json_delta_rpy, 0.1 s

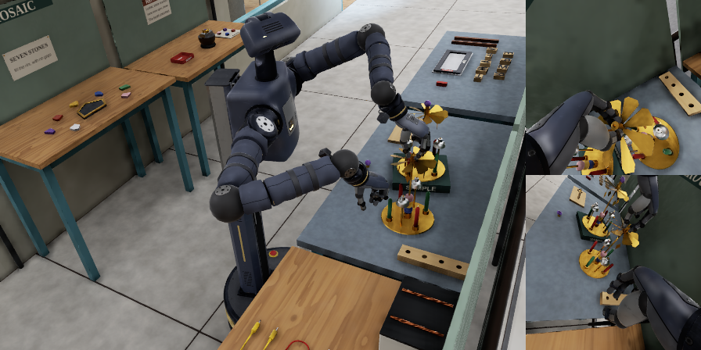R 420 -320 224, 0 0 -100, 64 77 0, 23, tips 15 27 125, 23 66 126, 6 65 125, -10 41 65, -22 39 59. L 535 -110 261, 0 0 -100, -99 10 0, 9, tips 15 -33 124, 24 -56 125, 6 -57 126, -10 -43 56, -22 -42 51. Base. Camera 503 -1385 1103, -28 76 -58, 96 27 -11

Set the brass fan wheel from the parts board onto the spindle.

{"left": {"position": {"x": -0.6, "y": 0.4, "z": -2.6}, "grip": 0.00}}
